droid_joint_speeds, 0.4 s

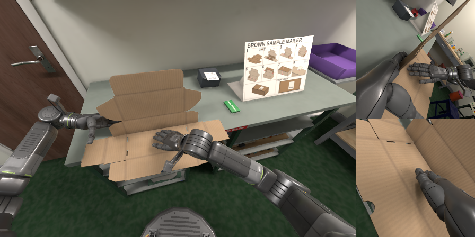R joints 40 18 -61 118 27 -80 26, 370 53 825, 4 3 -100, 67 74 5, 30, tips 56 104 74, 27 144 97, 4 153 102, -17 144 97, -40 120 88. L joints 20 50 -7 85 126 -89 13, 383 270 947, -57 -81 -14, -82 54 21, 96, tips 17 31 114, 26 -143 96, 7 -151 105, -18 -146 96, -38 -123 85. Torso joints 270. Base. Head 3 45. Camera 100 7 1357, 66 4 -75, 6 -100 0

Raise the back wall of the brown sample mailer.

[0.00, 0.00, 0.00, 0.00, 0.00, 0.00, 0.00, 0.84, 0.000, 0.000, 0.000, 0.000, 0.000, 0.000, 0.000, 0.000, 0.000, 0.000, 0.000, 0.000, 0.000, 0.000, 0.000, 0.34, -0.10, -0.21, -0.50, 0.15, -0.22, 0.47, 0.00, 0.000, 0.000, 0.000, 0.000, 0.000, 0.000, -0.010, -0.007, -0.011, 0.000, 0.000, 0.000, 0.000, 0.000, 0.000, 0.000, 0.000, 0.000, 0.000, 0.00, 0.00]
